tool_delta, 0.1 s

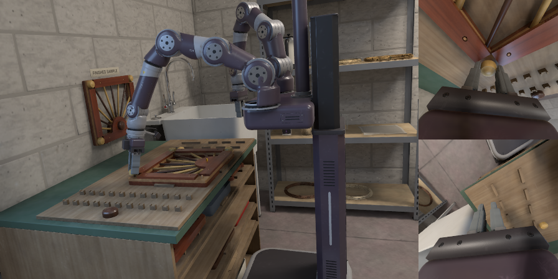R 132 279 1703, 0 100 -1, -61 0 -80, 14. L -323 367 1216, -19 98 -8, 43 1 -90, 35. Base. Camera 435, -2 22 97, 99 10 0

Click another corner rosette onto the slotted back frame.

R500500500 L502499505500500500490 B500500500
